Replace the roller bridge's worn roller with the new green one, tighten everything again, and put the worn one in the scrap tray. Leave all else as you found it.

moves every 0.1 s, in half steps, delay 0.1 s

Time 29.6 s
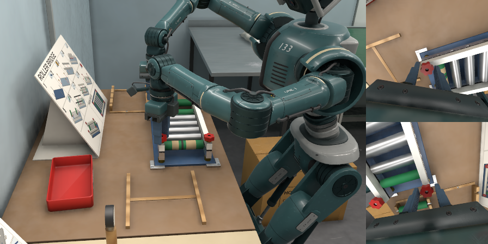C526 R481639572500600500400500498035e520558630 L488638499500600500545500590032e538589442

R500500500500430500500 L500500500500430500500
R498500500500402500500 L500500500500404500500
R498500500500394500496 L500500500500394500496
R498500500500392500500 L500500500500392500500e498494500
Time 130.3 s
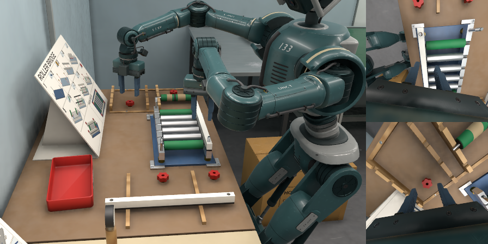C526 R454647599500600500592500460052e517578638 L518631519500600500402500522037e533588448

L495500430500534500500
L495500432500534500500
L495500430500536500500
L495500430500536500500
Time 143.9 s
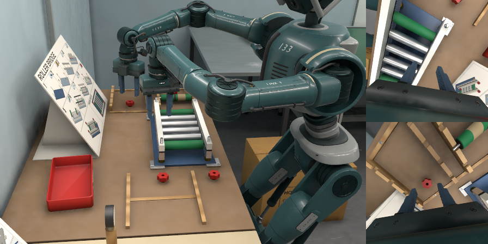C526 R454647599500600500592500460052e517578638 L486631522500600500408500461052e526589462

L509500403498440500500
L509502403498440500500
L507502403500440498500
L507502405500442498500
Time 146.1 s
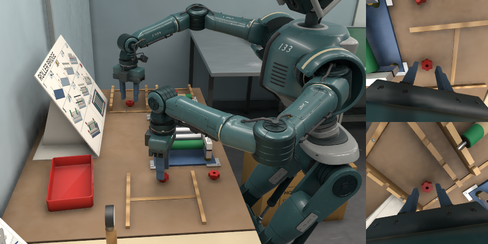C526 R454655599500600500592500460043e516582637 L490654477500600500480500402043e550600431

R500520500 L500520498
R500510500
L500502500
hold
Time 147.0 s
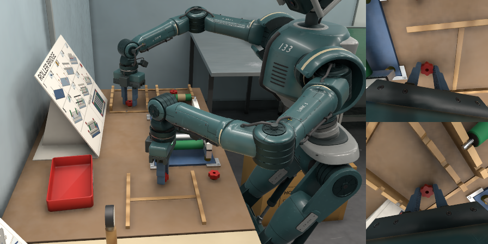C526 R454658599500600500592500460031e516583637 L490656477500600500480500402030e550601431

R500500500500500500496
L500500500500500500497
L500500500500500500497
L500500500500500500497
L500500500500500500497
L500500500500500500497
L500500500500500500497
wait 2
R502480498500494500500 L500480502500496500500
R506456494500486500500 L500456506500490500500
R509432491500476500500 L499432508500484500500
R513416487500468500500 L499416510500476500500
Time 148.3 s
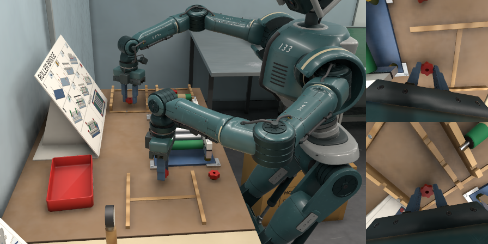C526 R455653599500600500594500465031e517581638 L490652477500600500484500401030e549599431

R519416481500454500500 L499416518500460500500
R524428476500440500500 L498430526500444500500
R526454472500430500500e504478500 L496454530500430498500
R528478470500424500500e502484498 L496476534500424500500
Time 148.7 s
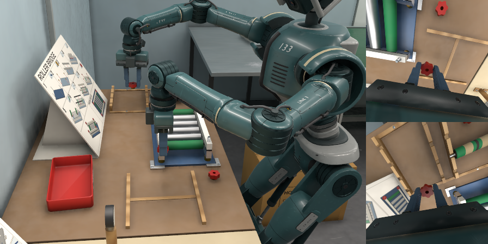C526 R459636595499600500600501499031e519574640 L490635481500600500513500401030e546593433

R530492468502422500500e502494500 L497490536500420500500e481488519
R530494468500422500500e500498500 L498494534500420500497
R530496468500420498500 L498494534500420500500
R530498468500420500500 L496494534500422500500
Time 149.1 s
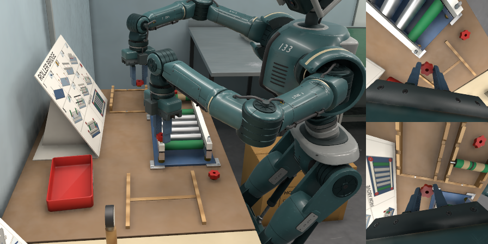C526 R465633588500600500584500555031e519571640 L489631489500600500567500425030e542591437

R530498468500422500500 L496496534500426500500
R530496470500422500500 L498498530500430500500
R530496468500420500500 L498502524500440500500
R530498468500422500500e497496492 L497506520500454500500
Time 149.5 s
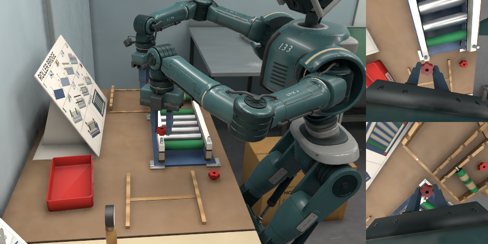C526 R472632581500600500537500593031e519572639 L488630496500600500596500473030e538590441

R528498470500426500500 L499514512500474500500
R526498472500432500500 L500520506500490500500
R522502476500442500500
R517508483500454500500
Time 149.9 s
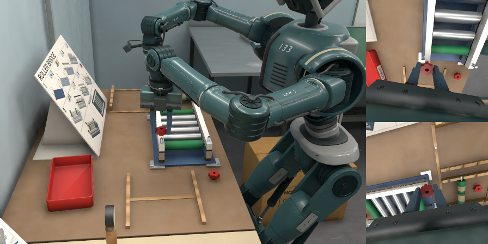C526 R478631574500600500481500598031e518572638 L488633499500600500600500496030e537592443

R509514489500474500500 L500500500
R504518496500490500500
R502514500
hold
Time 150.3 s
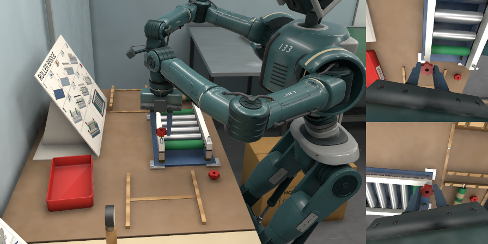C526 R481634572500600500459500591031e517574637 L488633499500600500600500495030e537592443

hold
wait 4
R500502500 L500502498
R498506500 L500506498
R500510498 L500510500
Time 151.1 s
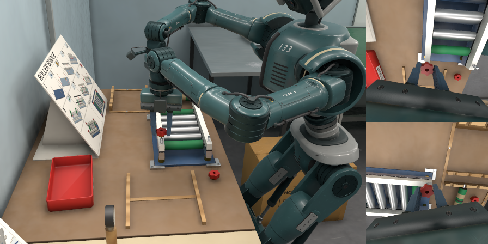C526 R481635572500600500460500591031e517574637 L488633499500600500600500495030e537592443

R500510498 L500510500
R500508500 L500508500
R500508500 L500508500
R500510500 L500510500
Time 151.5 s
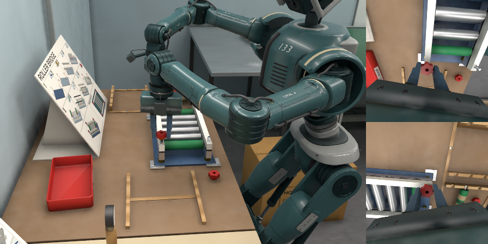C526 R481637572500600500460500591031e517575637 L488635499500600500600500495030e537593443

R500510500 L500510500
R500506500 L500506500
L500502500
hold
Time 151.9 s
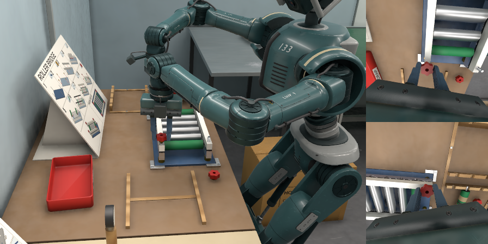C526 R481639572500600500460500591031e517576637 L488637499500600500600500495030e537594443

hold
R500504500 L500502500
R500506500500504500500 L500504500500502500500
R500506500500522500500 L500504500500522500500
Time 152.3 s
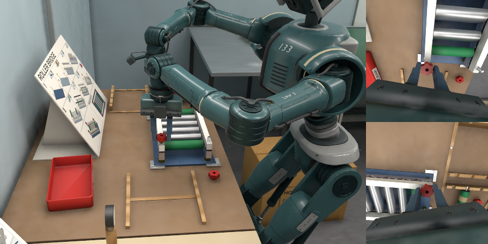C526 R481639572500600500460500591031e517576637 L488637499500600500600500495030e537594443

R500506500500544500500e500494498 L500504500500546500500
R500506500500572500500 L500504500500572500500
R500506500500592498500 L500506500500592500500
R500506500500600498500 L500506500500600500500
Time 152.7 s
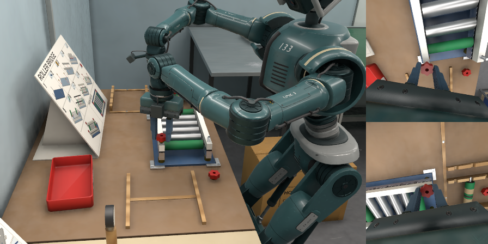C526 R481639572500600500491500600031e517575636 L488637499500600500593500464030e537594443

R500506500500602500500e502490498 L500506500500602500500
R500506500500604500500 L500506500500604500500
R500506500500604498500 L500506500500604498500
R500506500498604500500 L500506500500604498500
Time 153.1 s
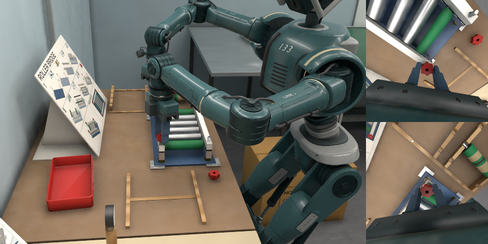C526 R481639572500600500562500578031e517573636 L488637499500600500543500409030e537594443

R500506498500602500500e502488498 L500506500500602500500
R500506498500602498500 L500506500500602500500
R500506498498602500500 L500506500500602500500
R498506498500602500500 L500506500500602500500
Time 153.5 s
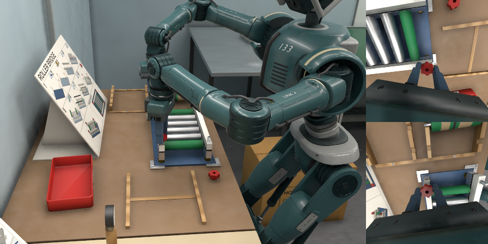C526 R481639572500600500599500512031e517571635 L488638499500600500467500406030e537593443

R498504498500602498500e499488492 L500506500500602500500
R498504498498602500500 L500506500500602500500
R498504498498602500500 L500506500500602500500
R498504498500602500500 L500506500500602500500
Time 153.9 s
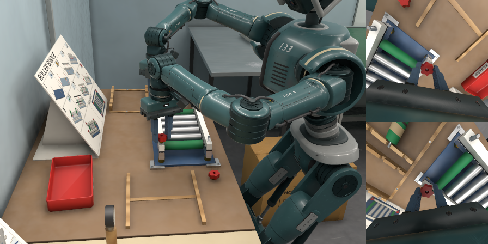C526 R481639572500600500580500440031e518569635 L488638499500600500410499456030e537593443

R498504498500602500500e501484492 L500506500500602498500
R498504498500602500500 L500506500500602498500
R498504500500602500500 L500504500500604500500
R498504500498604500500 L500504500500604500500
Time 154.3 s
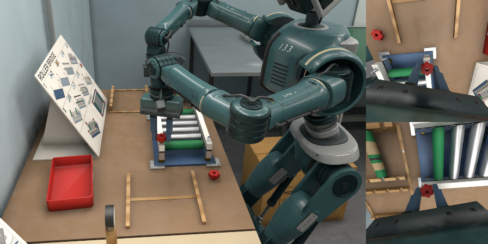C526 R481639572500600500516500401031e518566634 L488638499500600500405500530030e537593443

R498504500500604500500 L500504500500602498500
R498504500500602500500e501484490 L500504500500602498500
R498504500500602500500 L500506500500602500500
R498504500500604500500 L500506500500602500500
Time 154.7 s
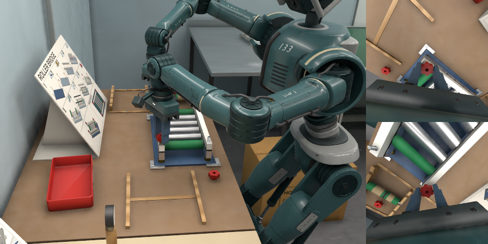C526 R481639572500600500442500418031e519563633 L488638499500600500453500588030e537593443

R498504500498604500500 L500506500500602500500
R498504500498602500500e505480492 L500504500500602500500
R498504500500594500500 L500504500500596500500
R498504500500560500500 L500504500500560500500
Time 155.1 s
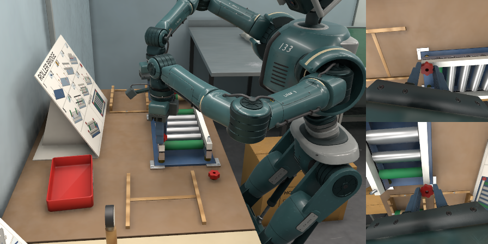C526 R481639572500600500402500482031e520559631 L488638499499600500528500596030e537592442

hold
R498504500500504500500 L500504500500504498500
hold
hold
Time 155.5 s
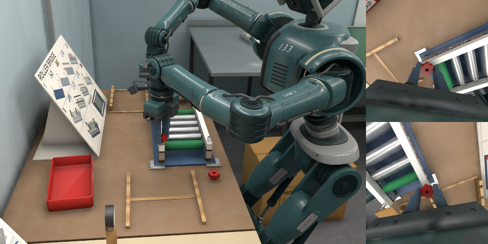C526 R481639572500600500400500509031e520558630 L488638499500600500552500585030e537592442

R500500500 L500504500500500500500
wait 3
R498502500500478500510 L500504500500478500509
R498504500500452500508 L500504500500452500500
R500504500500428500500 L500502500500426500500
